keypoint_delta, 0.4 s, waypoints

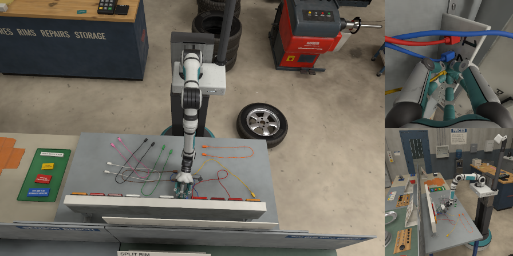R -9 1489 483, -16 53 -83, -66 -68 -31, 5, tips 0 -17 146, 6 -7 141, 6 3 141, -3 7 142, -14 3 143. Base. Camera 2393, 3 84 54, 100 -4 0

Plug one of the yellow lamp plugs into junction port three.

R500500502503503501497496498t500521486i482510485m487487485r512481482l527500481 B500500500
